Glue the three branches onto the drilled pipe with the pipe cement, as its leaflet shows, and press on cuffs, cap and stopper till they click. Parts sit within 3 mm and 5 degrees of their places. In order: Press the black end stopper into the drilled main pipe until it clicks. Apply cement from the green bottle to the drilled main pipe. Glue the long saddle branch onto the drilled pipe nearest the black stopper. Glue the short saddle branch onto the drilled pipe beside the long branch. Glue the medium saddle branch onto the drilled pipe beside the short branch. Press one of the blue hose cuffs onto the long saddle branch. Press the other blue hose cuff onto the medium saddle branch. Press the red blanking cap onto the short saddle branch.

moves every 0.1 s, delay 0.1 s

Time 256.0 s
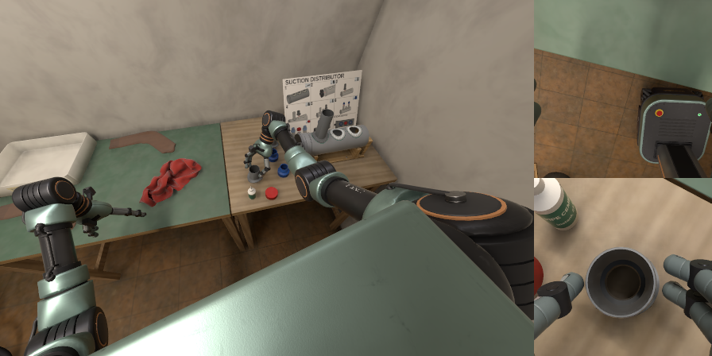C557 R486665370465587464428500569062t500460645i512539647m488539647e535605317 L372650303496600508591500541126t500575645i512426647m488426647e405619230 E476556

hold
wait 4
R502499499
hold
hold
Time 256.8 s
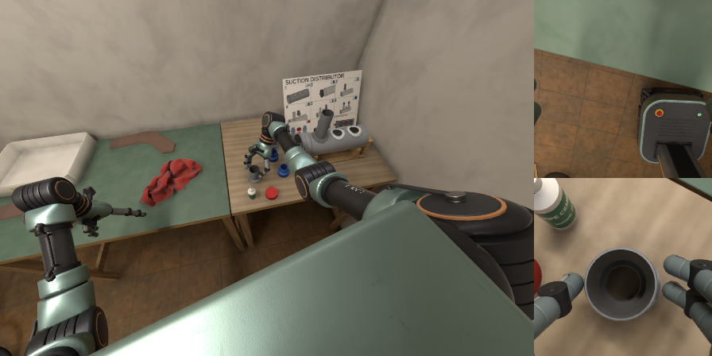C557 R486665370465587464428500569062t500460645i512539647m488539647e535605317 L372650303496600508591500541126t500575645i512426647m488426647e405619230 E476556

hold
Rt500508500i500492500m500492500
Rt500512500i500488500m500488500
Rt500512500i500488500m500488500
Rt500504499i500497499m500497499
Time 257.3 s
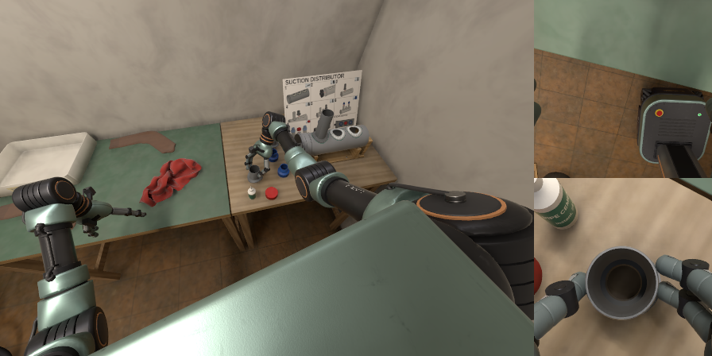C557 R486665370465587464428500569044t500469645i512530647m488531647e535605317 L372650303496600508591500541126t500575645i512426647m488426647e405619230 E476556

Rt500513497i500491498m500490498
Rt500525491i500482495m500481494
Rt500531488i500477493m500475492
Rt500529488
